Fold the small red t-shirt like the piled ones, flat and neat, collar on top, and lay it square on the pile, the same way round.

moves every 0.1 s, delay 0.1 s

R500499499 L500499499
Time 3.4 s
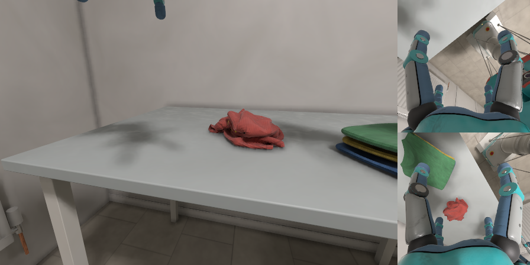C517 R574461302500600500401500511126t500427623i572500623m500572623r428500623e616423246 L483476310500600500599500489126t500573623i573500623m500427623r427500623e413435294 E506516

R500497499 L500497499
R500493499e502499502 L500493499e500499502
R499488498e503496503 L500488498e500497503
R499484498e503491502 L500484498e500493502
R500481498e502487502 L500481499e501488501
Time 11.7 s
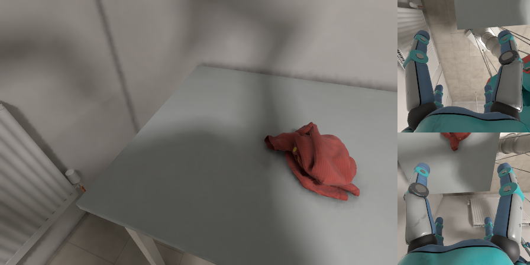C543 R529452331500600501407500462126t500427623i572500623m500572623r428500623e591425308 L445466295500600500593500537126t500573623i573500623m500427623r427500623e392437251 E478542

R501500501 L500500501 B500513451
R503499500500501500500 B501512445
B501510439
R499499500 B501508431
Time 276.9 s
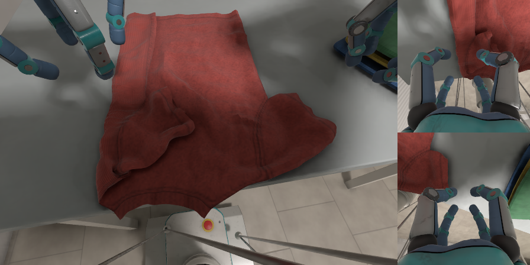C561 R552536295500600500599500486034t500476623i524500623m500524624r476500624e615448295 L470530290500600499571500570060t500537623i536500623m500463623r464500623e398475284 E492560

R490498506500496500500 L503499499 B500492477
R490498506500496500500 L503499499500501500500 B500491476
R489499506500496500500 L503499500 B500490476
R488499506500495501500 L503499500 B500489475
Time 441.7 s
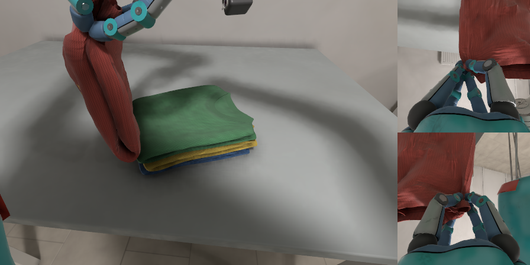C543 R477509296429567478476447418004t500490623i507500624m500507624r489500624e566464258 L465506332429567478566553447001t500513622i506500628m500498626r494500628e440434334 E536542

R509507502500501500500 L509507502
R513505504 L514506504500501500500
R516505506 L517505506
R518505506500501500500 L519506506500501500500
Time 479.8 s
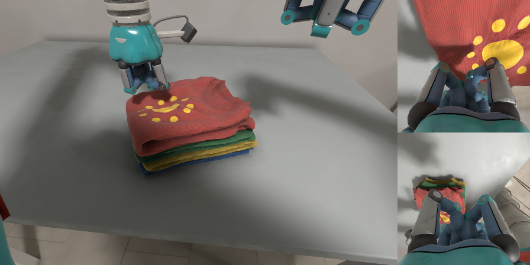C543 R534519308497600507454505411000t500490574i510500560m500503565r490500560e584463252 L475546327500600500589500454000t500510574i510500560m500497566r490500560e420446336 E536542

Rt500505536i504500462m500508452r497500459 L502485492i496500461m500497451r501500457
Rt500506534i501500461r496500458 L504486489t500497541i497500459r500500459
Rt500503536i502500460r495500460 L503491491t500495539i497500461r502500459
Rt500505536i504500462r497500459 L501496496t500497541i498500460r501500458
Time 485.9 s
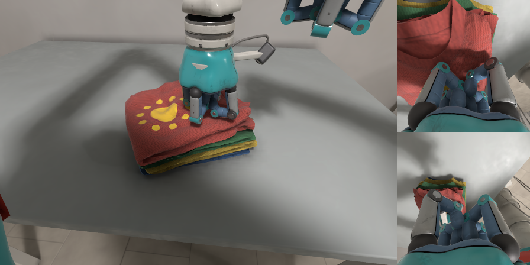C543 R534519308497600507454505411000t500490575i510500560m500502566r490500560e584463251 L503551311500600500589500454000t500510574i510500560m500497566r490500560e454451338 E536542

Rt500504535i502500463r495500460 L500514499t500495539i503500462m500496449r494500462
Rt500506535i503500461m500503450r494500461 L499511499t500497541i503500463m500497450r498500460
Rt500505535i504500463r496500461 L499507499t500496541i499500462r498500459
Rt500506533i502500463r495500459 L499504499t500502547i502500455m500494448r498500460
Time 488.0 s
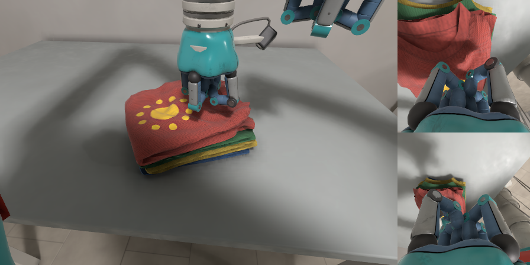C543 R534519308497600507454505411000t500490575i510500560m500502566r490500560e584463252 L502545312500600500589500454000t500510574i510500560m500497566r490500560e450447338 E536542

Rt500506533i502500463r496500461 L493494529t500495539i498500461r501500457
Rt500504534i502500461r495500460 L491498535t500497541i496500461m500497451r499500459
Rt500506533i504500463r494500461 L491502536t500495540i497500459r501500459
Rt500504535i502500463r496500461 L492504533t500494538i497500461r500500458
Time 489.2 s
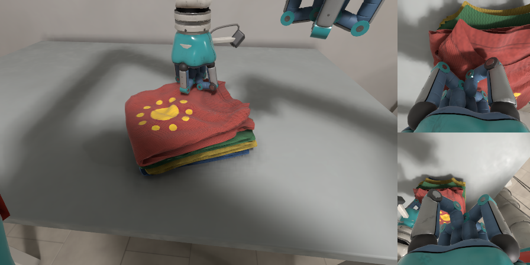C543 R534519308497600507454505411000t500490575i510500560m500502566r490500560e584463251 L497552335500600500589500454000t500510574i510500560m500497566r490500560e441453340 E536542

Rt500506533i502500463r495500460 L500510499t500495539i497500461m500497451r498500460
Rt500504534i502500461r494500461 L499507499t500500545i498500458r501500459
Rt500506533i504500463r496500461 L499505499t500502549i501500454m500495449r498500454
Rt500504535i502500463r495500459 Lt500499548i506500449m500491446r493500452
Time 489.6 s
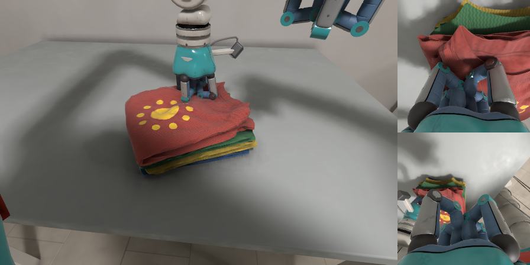C543 R534519308497600507454505411000t500490575i510500560m500502566r490500560e584463252 L498557336500600500589500454000t500510574i510500560m500497566r490500560e443456340 E536542

Rt500506535i503500461r494500461 Lt500500549i506500450m500487443r493500448
Rt500505535i504500463r497500461 Lt500496548i503500449r493500447
Rt500506533i502500463r496500459 Lt500497549i503500447r493500448
Rt500504534i502500461r494500461 Lt500493546i504500449r496500446
Rt500506533i504500463r497500461 Lt500494547i500500447m500494448r496500445
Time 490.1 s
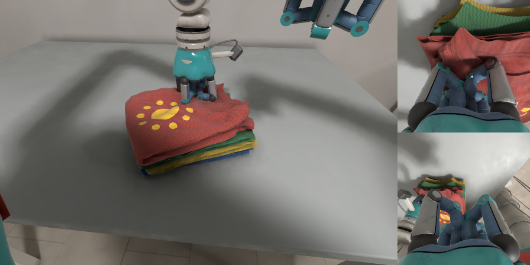C543 R534519308497600507454505411000t500490575i510500560m500502566r490500560e584463252 L497558335500600500589500454000t500510574i510500560m500497566r490500560e443457340 E536542

Rt500504535i502500463r496500459 Lt500490545i500500445m500497451r498500445
Rt500506534i503500461r496500461 L499495500t500490546i501500447m500497452r497500444
Rt500505535i504500463r495500460 L499491500t500487543i496500450r496500445
Rt500506533i502500463r494500461 L500485499t500488544i495500456m500498452r502500449
Rt500504534i502500461r496500461 L500480499t500489541i495500459r502500454
Rt500506533i504500463r495500459 L500476500t500494541i496500459r501500458
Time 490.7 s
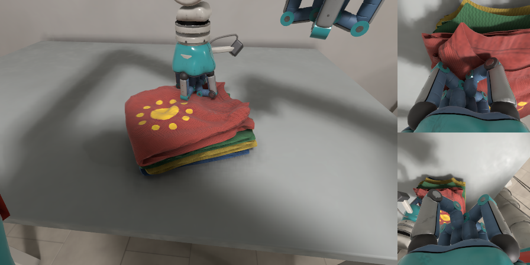C543 R534519308497600507454505411000t500490575i510500560m500502566r490500560e584463251 L497554335500600500589500454000t500509574i510500560m500497566r490500560e442455340 E536542

Rt500504535i502500463r494500461 L500474500t500495541i497500460r504500458
Rt500506534i503500461r497500461 L500474500t500494539i495500460r503500456
Rt500505535i504500463r496500459 L500474500t500494538i495500459r502500459
Rt500506533i502500463r494500461 L500473500t500495539i498500461r503500458
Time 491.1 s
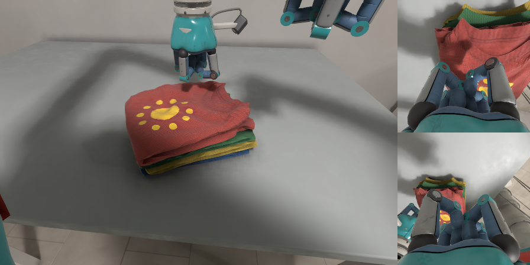C543 R534519308497600507454505411000t500490575i510500560m500502566r490500560e584463252 L498545336500600500589500454000t500510574i510500560m500497566r490500560e438449339 E536542

Rt500504534i502500461r497500461 L500472501t500497541i496500460r502500457e495484495
Rt500506533i504500463r496500459 L500471503t500495540i497500459r502500459
Rt500504534i502500463r496500461 L500470503t500494538i498500461m500497451r501500458
Rt500506534i503500461r495500460 L501468503t500496539i496500461r499500460
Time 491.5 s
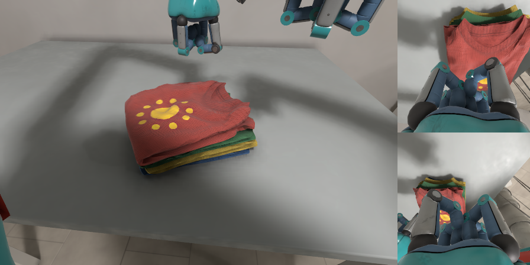C543 R534519308497600507454505411000t500490575i510500560m500502566r490500560e584463252 L498532336500600500589500454000t500510574i510500560m500497566r490500560e435442337 E536542

Rt500505535i504500463r494500461 L501467503t500493538i497500459r501500459
Rt500506533i502500463r496500461 L501476502t500495539i498500461r500500458
Rt500504534i502500461r495500459 L500490501t500497541i499500460r498500460
Rt500506533i504500463r494500461 Lt500495540i501500462r500500459
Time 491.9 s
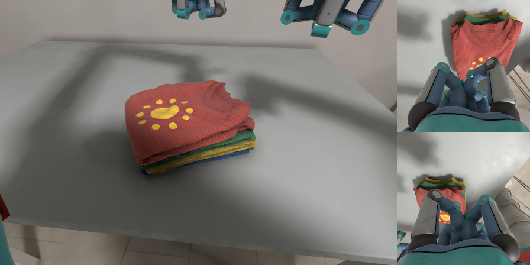C543 R534519308497600507454505411000t500490575i510500560m500502566r490500560e584463252 L498520338500600500589500454000t500510574i510500560m500497566r490500560e432437335 E536542

Rt500504534i502500463r497500461 Lt500494538i499500461r499500458
R500498499t500506534i503500461r496500459 L500500498t500496539i500500460r497500460
R506496493t500505535i504500463r494500461 L505506491t500493538i502500462m500497450r500500460
R515493486t500506533i502500463r497500461 L512515481t500495539i499500462r498500458
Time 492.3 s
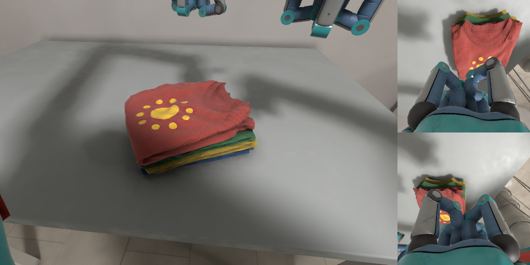C543 R534519308497600507454505411000t500490575i510500560m500502566r490500560e584463252 L498520338500600500589500454000t500510574i510500560m500497566r490500560e432437335 E536542

R520492481t500504534i502500461r496500459 L516519477t500497541i500500460r498500460
R521492480t500506533i504500463r496500461 L516519477t500495540i502500463r497500459e526505502
R518492482t500504534i502500463r495500460 L513519479t500494538i500500462r495500461
R516492484t500506534i503500461r494500461 L512518481t500496539i501500461r497500460
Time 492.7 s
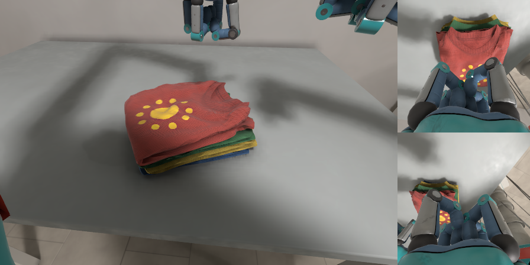C543 R542517301498600507454505412000t500490575i510500560m500502566r490500560e593461246 L504528329500600500589500454000t500510574i510500560m500497566r490500560e441440336 E536542

R512494488t500505535i504500463r496500461 L511518483t500493538i501500463r496500459
R508496492t500506533i502500463r495500459 L510517485t500495539i503500461r494500461
R504497496t500504534i502500461r494500461 L508517488t500497541i505500463m500496449r497500461
Rt500506533i504500463r497500461 L507517489t500495540i502500463r496500459
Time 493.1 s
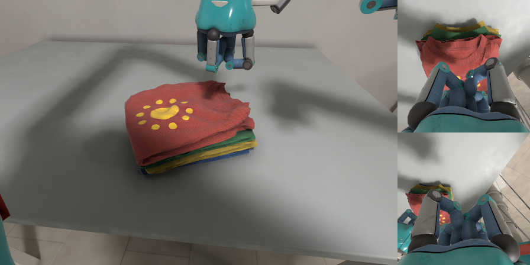C543 R547515296498600507454505412000t500490575i510500560m500502566r490500560e599460242 L509536322500600500589500454000t500510574i510500560m500497566r490500560e450444337 E536542

Rt500504534i502500463r496500459 L506516491t500494538i503500461r494500461
Rt500506534i503500461r494500461 L505515492t500496539i504500463r497500461
Rt500505535i504500463r497500461 L504514494t500493538i502500463r496500459
Rt500506533i502500463r496500459 L503514496t500495539i503500461r496500461
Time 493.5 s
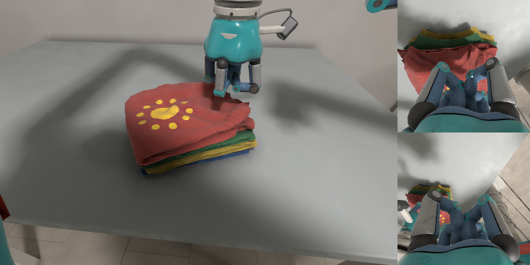C543 R548514295498600507454505411000t500490575i510500560m500502566r490500560e600460241 L512543319500600500589500454000t500510574i510500560m500497565r490500560e456449337 E536542

Rt500504534i502500461r496500461 L501515497t500497541i504500463r495500460
Rt500506533i504500463r495500460 L500515498t500495540i502500463r494500462e507510500
Rt500504534i502500463r494500461e501504500 L500516499t500494538i503500461r496500461e509510499
Rt500506534i503500461r496500461 L500515499t500496539i503500463m500497450r497500459
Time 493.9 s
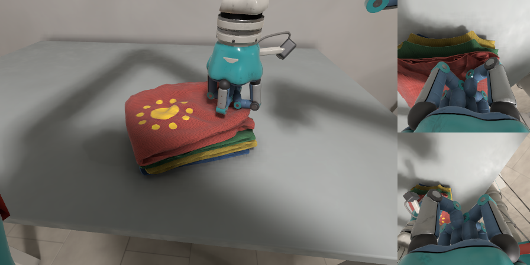C543 R548514295498600507454505411000t500490575i510500560m500502566r490500560e599460241 L513550317500600500589500454000t500510574i510500560m500497565r490500560e460453337 E536542

Rt500505535i504500463r495500459 L499512499t500493538i499500462r497500460
Rt500506533i502500463r494500461 L499508499t500497543i499500460m500497451r500500459
Rt500504534i502500461r497500461 L499504499t500504549i500500462r500500458
Rt500506533i504500463r496500459 Lt500501550i497500461m500494448r499500460
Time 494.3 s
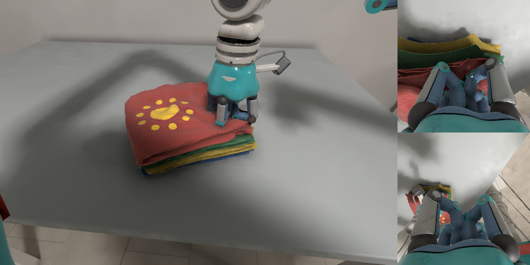C543 R548514295498600507454505412000t500490575i510500560m500502566r490500560e600461241 L513557317500600500589500454000t500510574i510500560m500497566r490500560e462457337 E536542

Rt500504534i502500463r494500461 Lt500498548i497500459m500491445r502500459
Rt500506534i503500461r497500461 Lt500499548i498500461m500486443r502500457
Rt500505535i504500463r496500459 Lt500495547i495500460r502500459
Rt500506533i502500463r496500461 Li496500459m500487443r502500457
Rt500504534i502500461r495500460 Lt500496548i496500461r501500459
Rt500506533i504500463r494500461 Lt500492546i496500459r503500458
Rt500504534i502500463r496500461 L500496500t500493547i498500461r502500457
Rt500506534i503500461r495500459 L500492500t500489544i495500460r502500459
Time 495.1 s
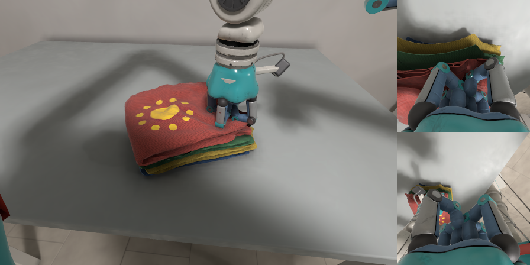C543 R548514295498600507454505411000t500490575i510500560m500502566r490500560e600461241 L513557317500600500589500454000t500509574i510500560m500497566r490500560e462457337 E536542

Rt500505535i504500463r494500461 L500486500t500490545i495500459m500490445r504500458
Rt500506533i502500463r497500461 L500480499t500486543i497500460m500496450r503500457
Rt500504534i502500461r496500459 L499477499t500494543i494500460m500497452r502500459
Rt500506533i504500463r494500461 L499476499t500496541i495500459r504500458
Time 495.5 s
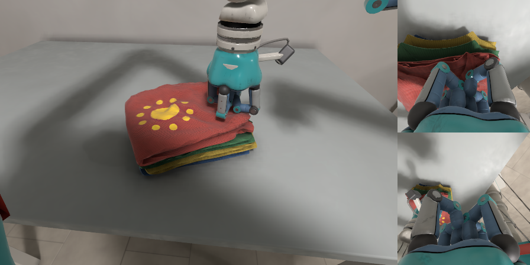C543 R548514295498600507454505411000t500490575i510500560m500502566r490500560e600461241 L513551317500600500589500454000t500509574i510500560m500497565r490500560e460454337 E536542

Rt500504534i502500463r497500461 L498476502t500496539i497500460m500498452r503500457
Rt500506534i503500461r496500459 L495476506t500495539i494500460r504500458
Rt500505535i504500463r496500461 L490475511t500493538i496500459r502500457
Rt500506533i502500463r495500460 L486473516t500495539i496500461r500500459
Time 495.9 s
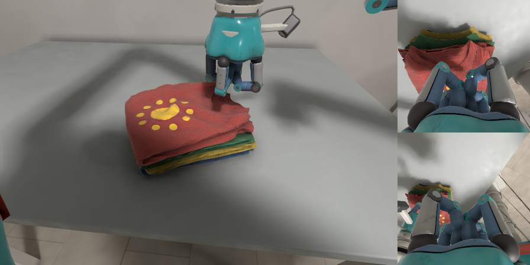C543 R548514295498600507454505411000t500490575i510500560m500502566r490500560e600461241 L512541319500600500589500454000t500510574i510500560m500497566r490500560e456448337 E536542

Rt500504534i502500461r494500461 L482472521t500497540i497500459r502500459
Rt500506533i504500463r496500461 L479472524t500495540i499500461m500497451r501500457e469484498
Rt500504534i502500463r495500459 L478473525t500494539i497500461r499500459
Rt500506534i503500461r494500461 L478474525t500497540i498500460r501500459
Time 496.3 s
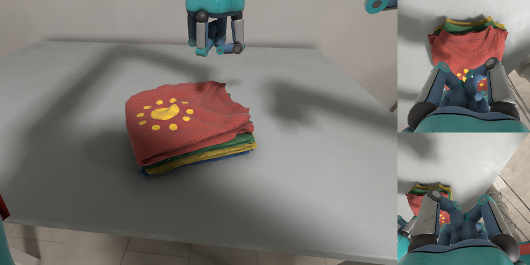C543 R548515295498600507454505411000t500490575i510500560m500502566r490500560e600461241 L504530329500600500589500454000t500510574i510500560m500497566r490500560e443441337 E536542

Rt500505535i504500463r497500461 L479477523t500495540i500500462r500500458
Rt500506533i502500463r496500459 L481479522t500496540i498500461r498500460
Rt500504534i502500461r494500461 L483482519t500494540i499500460r501500459
Rt500506533i504500463r497500461 L484484516t500496540i501500462r499500458
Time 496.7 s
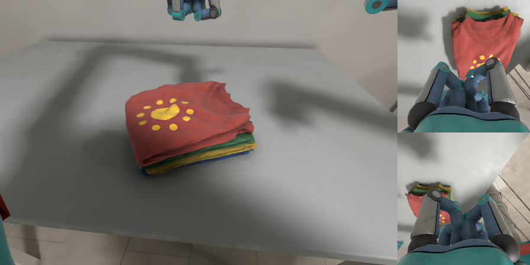C543 R548515295498600507454505411000t500490575i510500560m500502566r490500560e600461241 L496521338501600500589499454000t500510574i510500560m500497566r490500560e430437335 E536542

Rt500504534i502500463r496500459 L486486514t500494539i498500462r499500460
Rt500506534i503500461r496500461 L487488513t500497540i499500460m500497450r498500459
Rt500505535i504500463r495500460 L487490512t500495540i500500462r496500461
Rt500506533i502500463r494500461 L487491511t500496540i501500461r498500460
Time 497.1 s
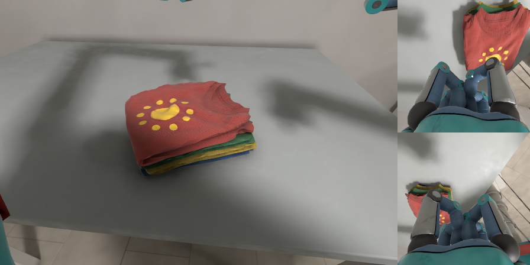C543 R548515295498600507454505411000t500490575i510500560m500502566r490500560e600461241 L489515345501600500589499454000t500510574i510500560m500497566r490500560e423437334 E536542

Rt500504534i502500461r496500461 L491493507t500496539i503500463r497500459
Rt500506533i504500463r495500459 L497496503501500501500t500493538i501500462r495500461
Rt500504534i502500463r494500461 Lt500495539i502500461r497500460
Rt500506534i503500461r497500461 L500499499t500497541i504500463r496500459
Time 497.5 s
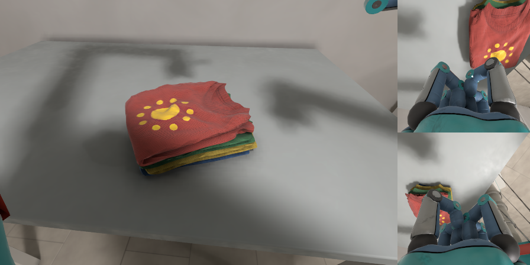C543 R548515295498600507454505411000t500490575i510500560m500502566r490500560e600461241 L487513348500600500589500454000t500510574i510500560m500497565r490500560e420436333 E536542

Rt500505535i504500463r496500459 Lt500496540i500500464m500499452r497500462
Rt500506533i502500463r494500461 Lt500499543i493500470m500506458r505500468
Rt500504534i502500461r497500461 Lt500519552i475500492m500524481r525500490
Rt500506533i504500463r496500459 Lt500540554i479500535m500520524r523500532
Rt500504534i502500463r496500461 Lt500556550i518500567m500483555r488500565
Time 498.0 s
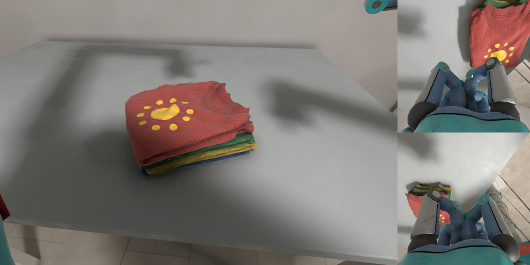C543 R548515295498600507454505411000t500490575i510500560m500502566r490500560e600461241 L487514348500600500589501454000t500510575i509500560m500498566r491500560e420436333 E536542

Rt500506534i503500461r495500460 Lt500557522i571500557m500421548r433500559
Rt500505535i504500463r494500461 Lt500532498i563500543m500421530r434500543
Rt500506533i502500463r496500461 Lt500514497i552500504m500448502r440500505
Rt500504534i502500461r495500459 Li520500494m500476495
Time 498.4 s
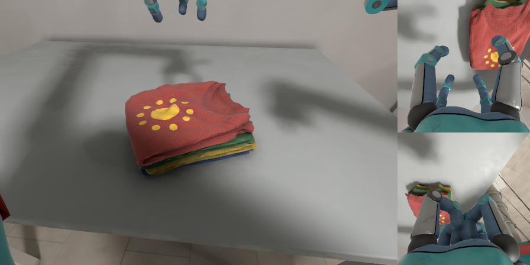C543 R548515295498600507454505411000t500490575i510500560m500502566r490500560e600461241 L487514348500600500589500454103t500567625i556500628m500451627r448500629e420436333 E536542

Rt500505533i503500464r495500462 Li507500496
Rt500503535i495500469m500495456r503500467 Li502500499m500494499r498500499
Rt500483545i477500490m500475479r524500487
Rt500456548i479500533m500478521r524500529
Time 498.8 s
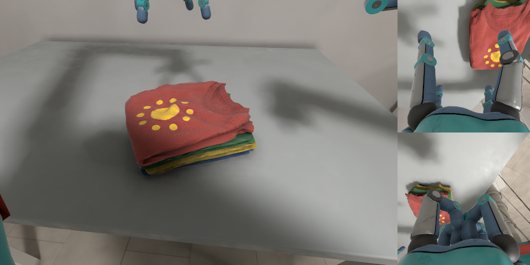C543 R548515295498600507454505411000t500490575i510500560m500502566r490500560e600461241 L487514348500600500589500454126t500573623i572500625m500428622r425500623e420436333 E536542

Rt500445542i516500566m500514554r490500564 Li502500499
Rt500452507i570500558m500572551r436500561 Li501500499r501500500
Rt500476498i562500545m500584530r435500545
Rt500489499i553500505m500555503r438500507
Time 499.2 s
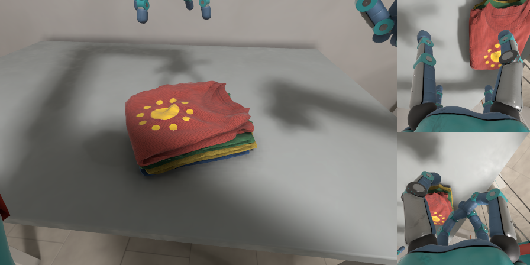C543 R548515295498600507454505411062t500439622i520500619m500514620r487500616e600461241 L487514348500600500589500454126t500573623i572500625m500427622r426500623e420436333 E536542

Rt500494501i521500495m500526496r474500494
Ri509500496 Li503500498m500500501r501500500
Ri503500499r497500499 Li503500497
hold
